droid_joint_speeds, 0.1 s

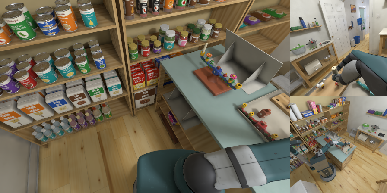R joints 83 55 75 -13 67, 188 -795 172, 62 -54 -57, -65 -76 1, 4, tips 15 33 124, 16 59 126, 7 44 65. Torso joints 687. Base. Head 0 54. Camera 13 173 768, 58 0 -81, 0 -100 0

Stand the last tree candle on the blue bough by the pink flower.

[-0.23, -0.40, 0.68, -0.26, -0.01, 1.00, 0.000, 0.000, 0.000, 0.000, 0.000, 0.000, 0.000, 0.000, 0.000, 0.000, 0.000, 0.000, 0.00, 0.00, 0.00]
